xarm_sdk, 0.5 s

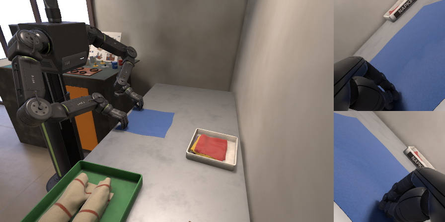R 418 -67 812, 24 4 -97, 96 16 24, 0, tips 12 46 101, 19 44 105, 4 41 105, -11 38 102, -23 40 91. L 420 139 812, 24 -3 -97, -96 12 -24, 0, tips 11 -47 100, 17 -43 105, 2 -38 105, -10 -38 102, -23 -40 92. Base. Camera 852 -856 1383, -21 85 -48, 97 25 3
right.set_servo_cartesian([417.7, -67.0, 812.1, 165.9, -0.1, 99.7])
right.set_gripper_position(0)
right.move_thumb(12.3, 45.5, 101.4)
right.move_index(18.9, 43.9, 105.1)
right.move_middle(3.7, 41.0, 105.2)
right.move_ring(-10.7, 38.1, 102.3)
right.move_little(-23.5, 39.7, 91.5)
left.set_servo_cartesian([420.4, 139.3, 812.4, -166.0, 0.0, -96.9])
left.set_gripper_position(0)
left.move_thumb(10.6, -46.7, 100.5)
left.move_index(17.2, -43.3, 104.9)
left.move_middle(2.2, -38.2, 104.6)
left.move_ring(-10.2, -38.4, 102.5)
left.move_little(-22.9, -40.0, 91.5)
base.move(0.0, 0.0, 0.0)

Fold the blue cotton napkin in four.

right.set_servo_cartesian([375.3, -67.0, 811.8, 165.9, -0.1, 99.7])
right.move_thumb(14.7, 59.4, 93.0)
right.move_index(17.3, 33.0, 100.6)
right.move_middle(4.4, 34.2, 102.5)
left.set_servo_cartesian([383.0, 139.1, 811.8, -166.1, 0.0, -97.6])
left.set_gripper_position(2)
left.move_thumb(14.8, -58.4, 94.2)
left.move_index(16.4, -31.5, 99.4)
left.move_middle(4.6, -33.5, 101.9)
left.move_little(-22.9, -39.9, 91.5)
